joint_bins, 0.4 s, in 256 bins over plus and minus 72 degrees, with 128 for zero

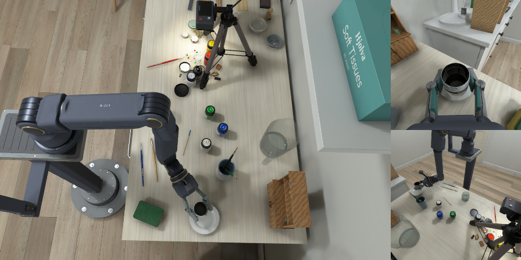R joints 1 70 -6 111 -132 63 5, 564 -204 73, 55 -73 -40, -80 -60 0, 48. Camera 496 -300 1092, 4 36 -93, 100 2 5

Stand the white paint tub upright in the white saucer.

132 139 126 113 125 124 127 116
